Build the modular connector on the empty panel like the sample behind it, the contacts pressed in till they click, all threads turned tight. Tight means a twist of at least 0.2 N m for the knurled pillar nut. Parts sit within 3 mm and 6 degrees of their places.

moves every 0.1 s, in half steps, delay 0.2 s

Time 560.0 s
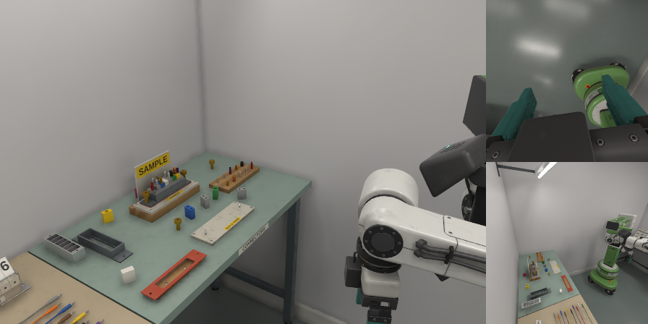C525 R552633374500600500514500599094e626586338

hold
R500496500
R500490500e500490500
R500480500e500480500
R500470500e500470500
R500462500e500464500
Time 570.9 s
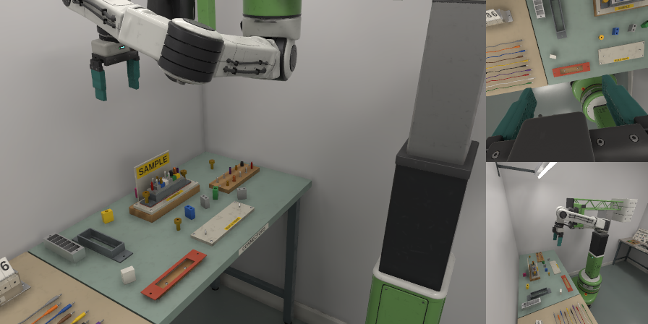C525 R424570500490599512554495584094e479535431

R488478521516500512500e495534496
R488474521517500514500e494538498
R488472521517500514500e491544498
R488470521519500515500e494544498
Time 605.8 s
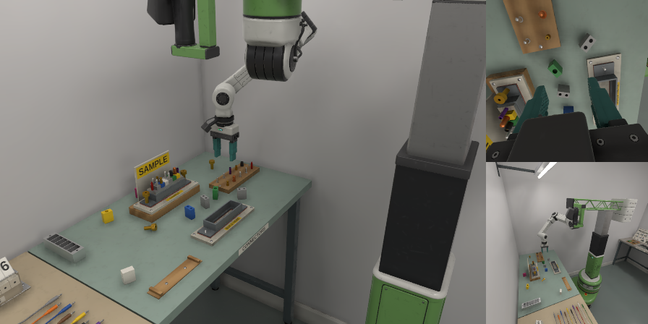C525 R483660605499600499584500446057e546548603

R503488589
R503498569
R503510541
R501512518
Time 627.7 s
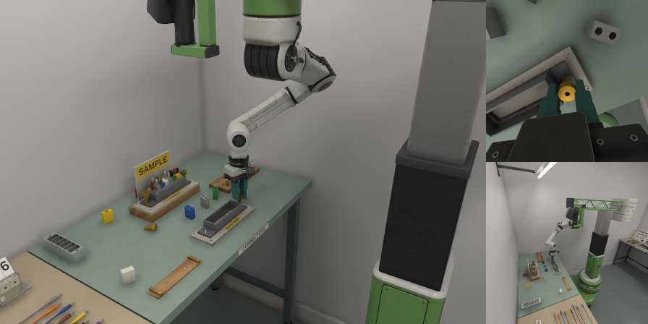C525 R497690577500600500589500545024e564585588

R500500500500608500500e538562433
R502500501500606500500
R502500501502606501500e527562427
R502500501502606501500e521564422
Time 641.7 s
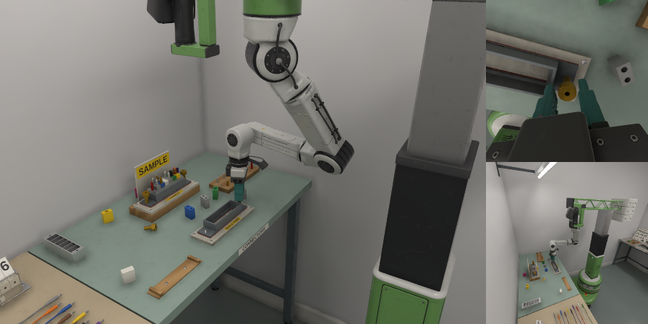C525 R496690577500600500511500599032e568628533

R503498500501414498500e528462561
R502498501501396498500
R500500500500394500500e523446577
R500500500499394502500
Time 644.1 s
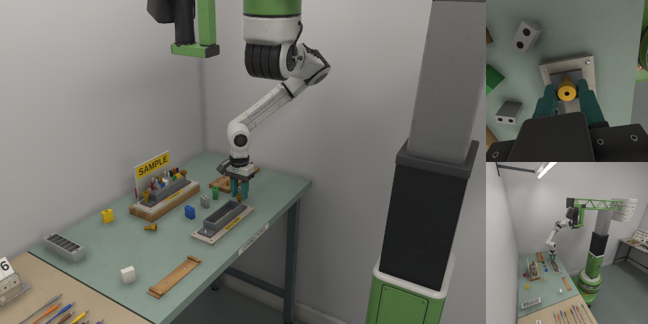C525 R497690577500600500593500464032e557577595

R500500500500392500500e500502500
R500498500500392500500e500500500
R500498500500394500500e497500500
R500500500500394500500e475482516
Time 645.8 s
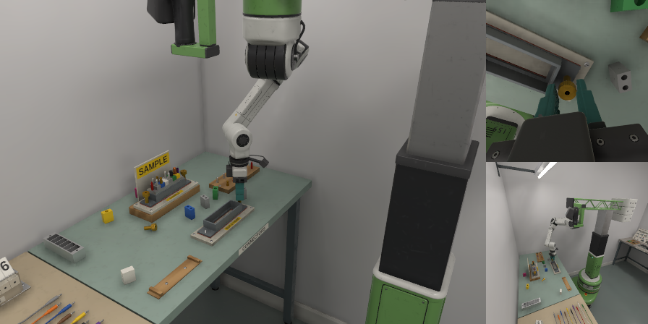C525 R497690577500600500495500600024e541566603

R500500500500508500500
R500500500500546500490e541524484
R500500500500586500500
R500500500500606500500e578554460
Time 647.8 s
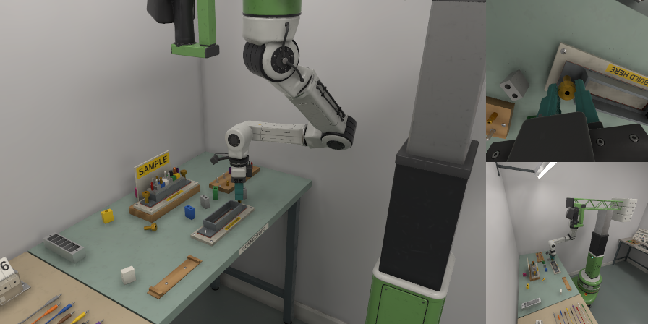C525 R496690577500600500478500403023e573620546

R503498500500604500500e495514478
R503498500500578500500e501502496
R503498500500550500500e503498500
R503498500500538500500e503496502
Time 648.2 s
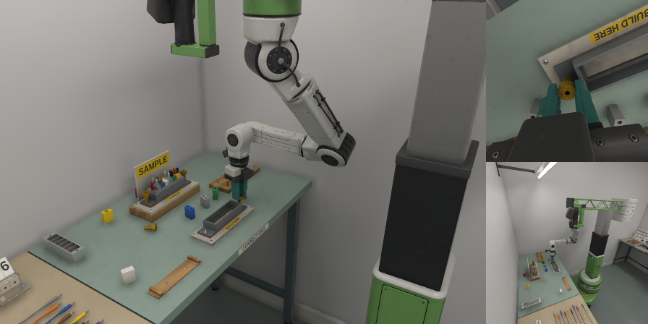C525 R496690577500600500419500442023e570625539

R503498500500536500500
R501498498500536500500e501500498
R501498498500540500500e503498502
R501498498500564500500e505496507
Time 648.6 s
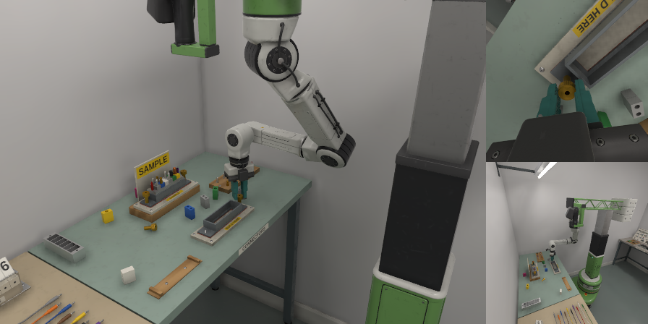C525 R496690577500600500405500468023e570626538

R501498498500592500500e503496505
R501498498500606500500e502498501
R501498498500602500500e500500497
R501498498500574500500e502498501
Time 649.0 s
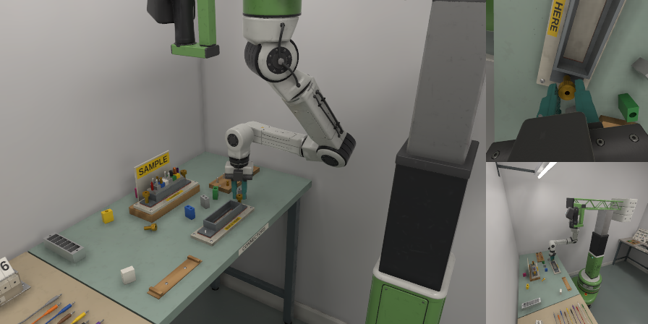C525 R496690577500600500404500529023e570625538

R501498498500546500500e504494508
R501498498500532500500
R501498498500528500500e502498504
R501498498500528500500e505494509
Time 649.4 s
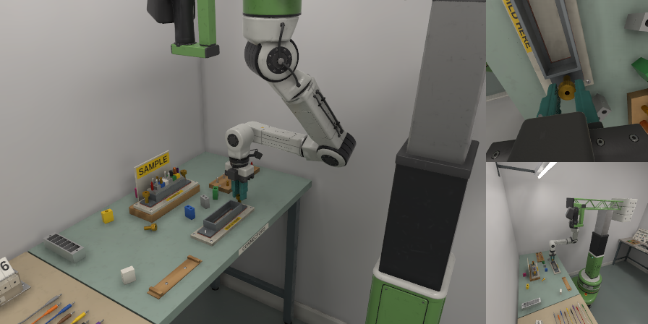C525 R497690577500600500425500567023e570625538

R501498498500526500500
R501498498500526500500
R501498498500528500500e498500499
R501498498500528500500e504494508
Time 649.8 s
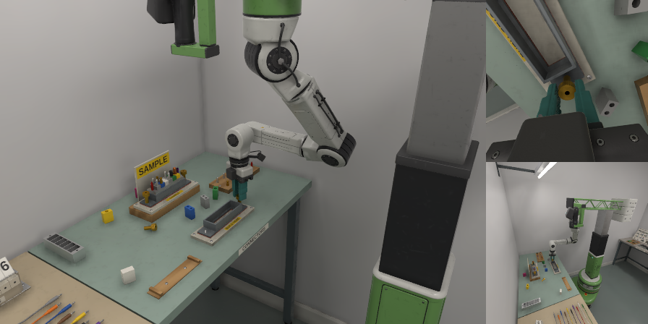C525 R497690577500600500441500581023e570626538

R501498498500528500500
R501498498500528500500e502496504
R500498500500528500500e506492512
R500498500500526500500
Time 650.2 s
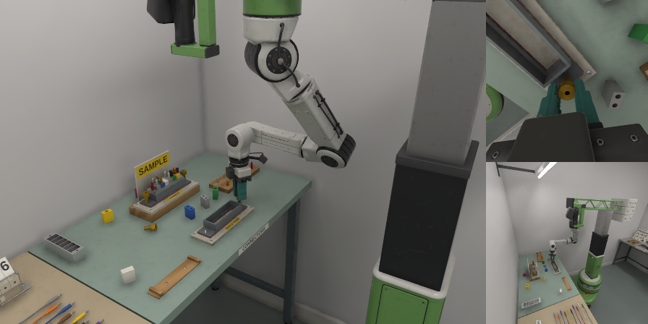C525 R497690577500600500461500592023e570625538

R500498500500526500500
R500498500500528500500
R500498500500528500500e498502496
R500500500500492500500e502498504
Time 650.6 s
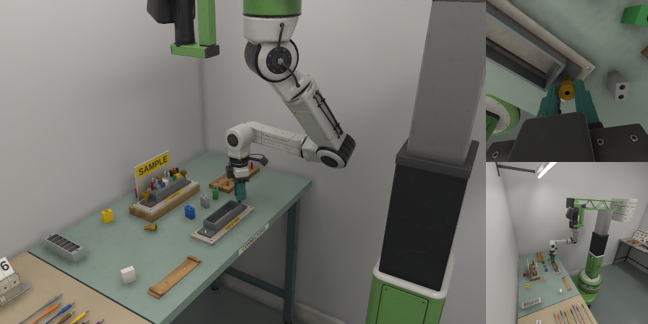C525 R497690577500600500481500598023e570626537

hold
hold
hold
hold
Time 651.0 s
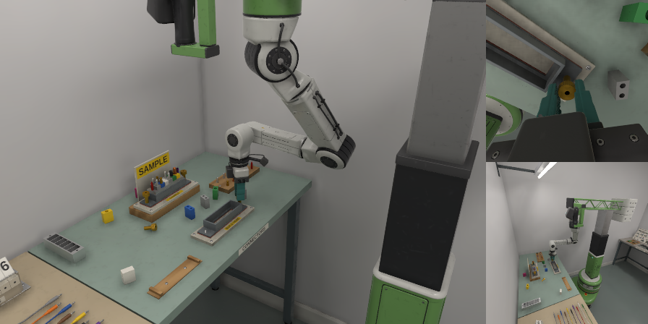C525 R497690577500600500478500598023e570626537

R500500500500532500500e502498504
R500500500500560500500
R500500500500546500500
hold
R500500500500506500500
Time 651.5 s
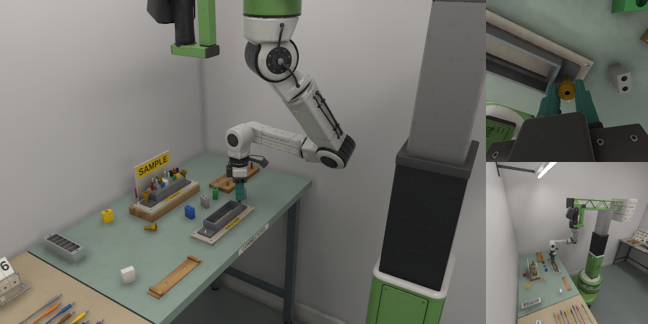C525 R497690577500600500503500600023e569627536

hold
R500500500500504500510
hold
hold
hold
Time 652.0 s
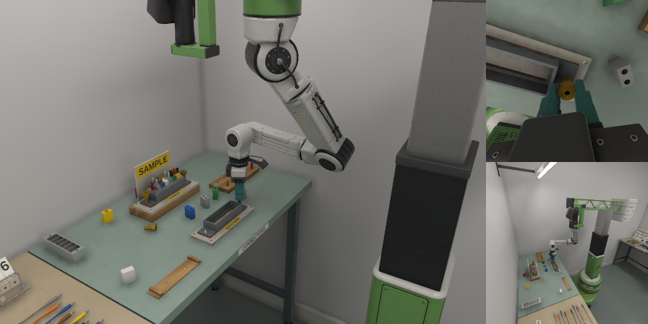C525 R497690577500600500506500600023e569627535

hold
hold
R500496500
R500484500
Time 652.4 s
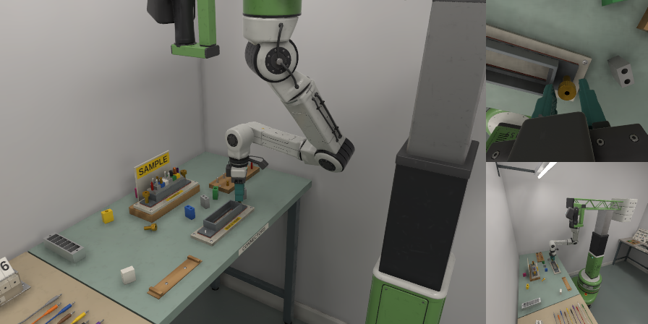C525 R497690577500600500508500600033e569628535

R497470498502496501500
R482460491501482506500
R466458485503466510500
R452470480504452514500
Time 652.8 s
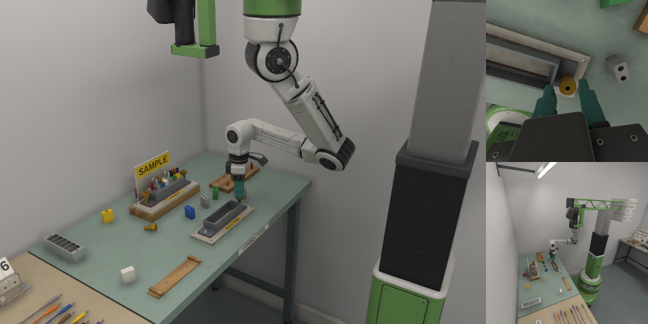C525 R495685576498600501502500600033e570627537

R445484476505444517500e501490524
R443496475506442518500e500492523
R443502475511442519500e500490526
R446504478512442517500e500486528
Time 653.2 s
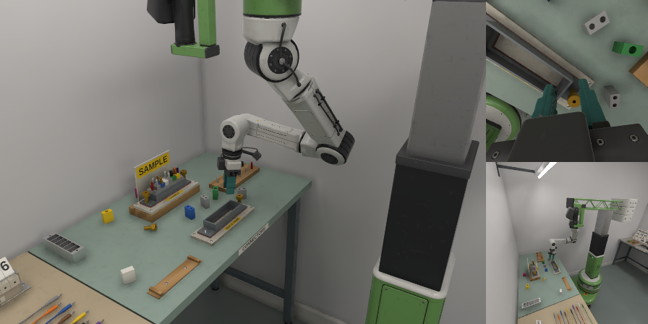C525 R484681571486599501464494593033e570624542

R449504477515442517500e499486530
R451504478516442518500e499486530
R451504478517444517500
R452504480520446516500
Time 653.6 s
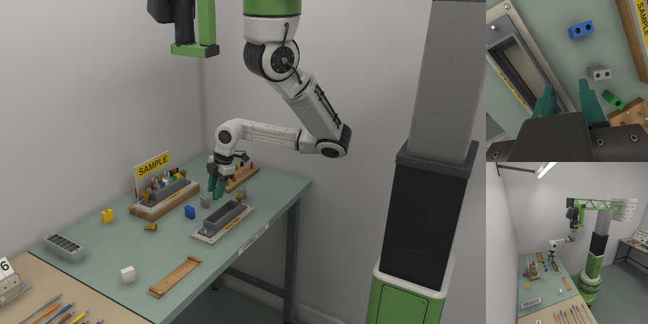C525 R472682566473596503429478567033e570621549

R452504480522444517500
R454502481523446516500
R452502480525446517500
R453502478527448517500
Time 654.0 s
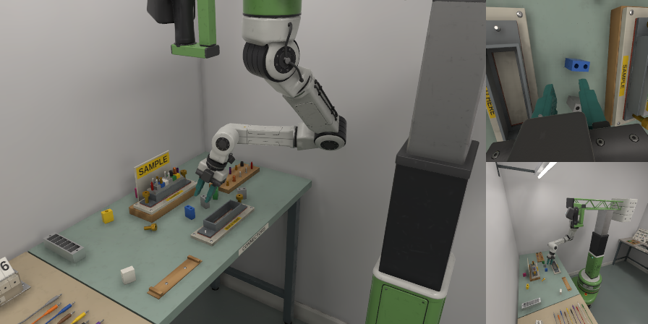C525 R462682562460592504413461528033e568618557

R454502481529450515500
R452502480529450515500
R452502480532450515500
R453500478536450516500
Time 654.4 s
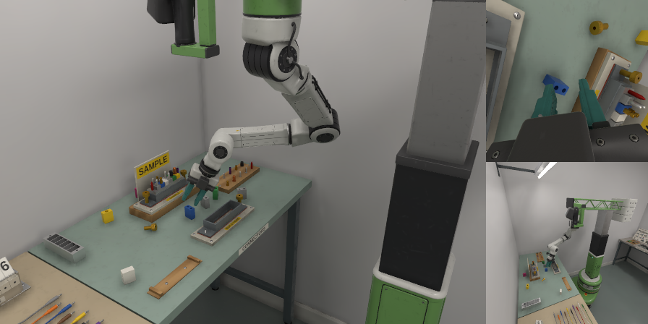C525 R451683558448585505415449484033e563616566

R453500478536452516500
R452502480537454514500
R452502480539456516500e469512506
R452502477540456514500e481528479
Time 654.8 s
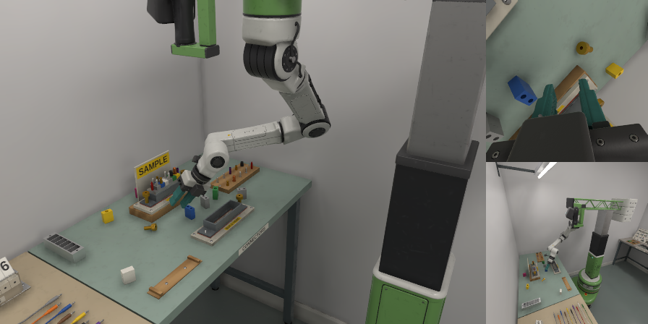C525 R441684553437577506435451442033e555615572

R449504477542458515500e483538463
R449510477544460515500e489550443
R451516478544462515500e493556425
R457526481544464512500e491552421
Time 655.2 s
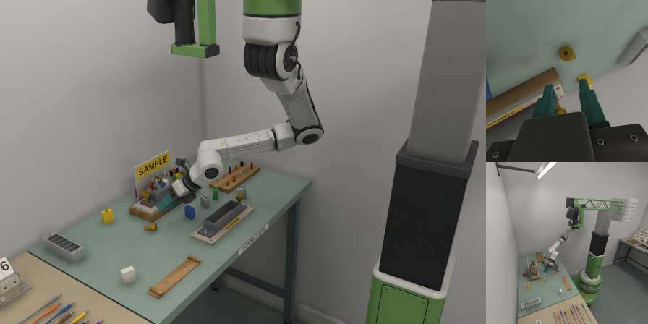C525 R430685548427568507463469412033e551623565

R466534485542468511500e490540436
R481530492531476509500e493524461
R493522497521484506500e497510482
R498512499510492503500
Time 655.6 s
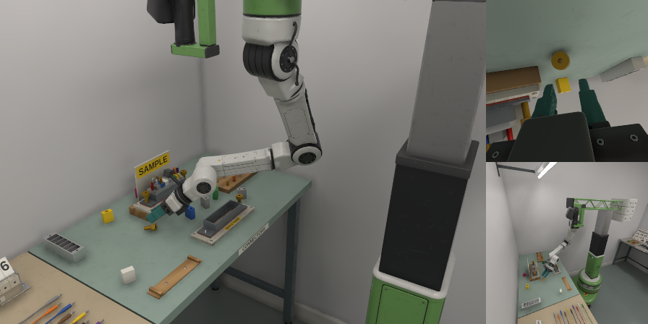C525 R422691545420559507487494401033e549631552

hold
hold
hold
R500506500
R500514500e500506487
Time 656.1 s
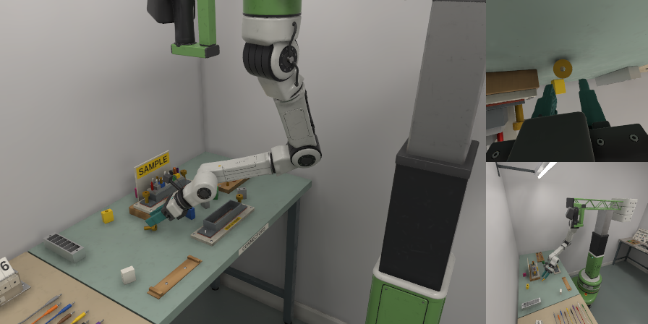C525 R422693545418557507491499400033e548632551

R501520498e498508483
R501522498e497508485
R500520500
R500516500
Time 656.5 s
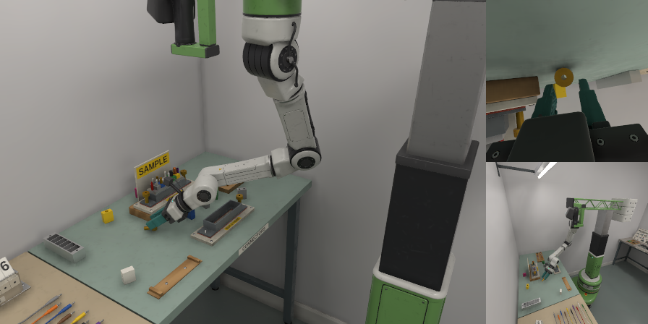C525 R422697544418557507491498400033e548633549

R500508500
hold
hold
R500500500500500500488
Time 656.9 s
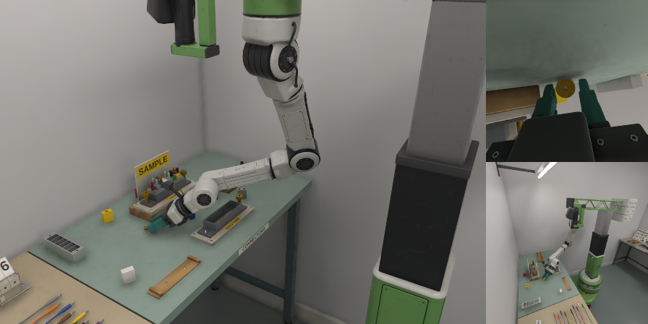C525 R422699545418558507490499400033e547634548

hold
hold
R500498500
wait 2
R500496500
R500484500e508504483
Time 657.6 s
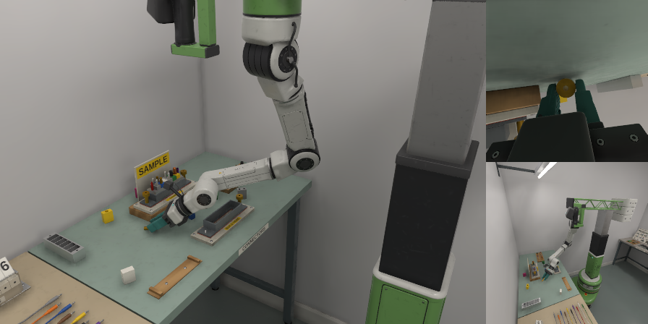C525 R422699545418557507490499400024e547634548

R500466500500500500496e516504477
R503438500e522498485
R508414496504496498500e527490498
R522414492517484488500e527480521
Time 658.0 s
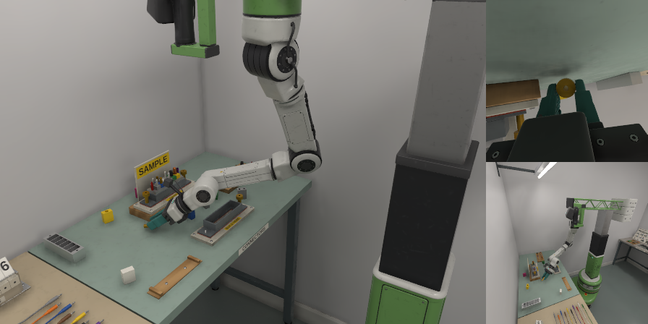C525 R422694545419558507490499400024e550634545

R537428486527472478500
R548444482532466472500
R555458482532466469500
R561468482531468468500
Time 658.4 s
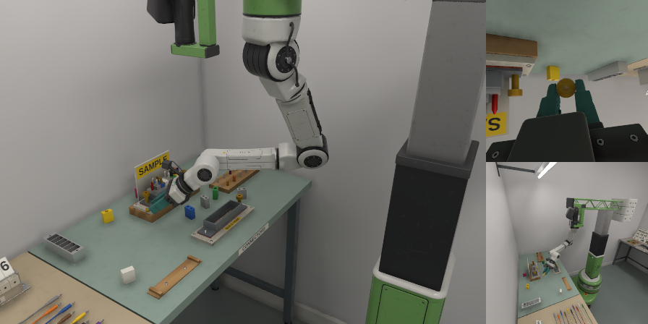C525 R428677542425565505505513401024e555628552

R563474482530468465500e490468561
R563478482528468461500e477474558
R563482482527470460500
R565486483525472459500
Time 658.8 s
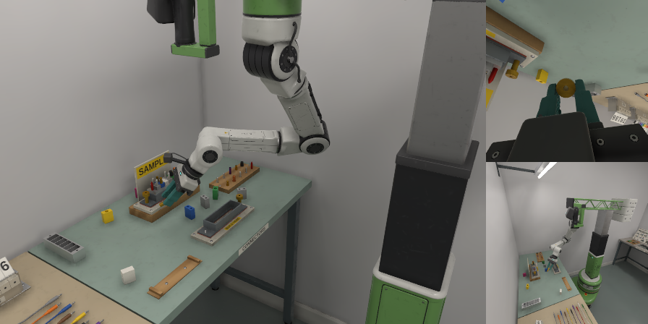C525 R441670538442581505534530411024e554622564

R567490484525474456500
R567504484523476452500e433496536
R565522486522478451500e406486550
R554544490522482451500e381480556
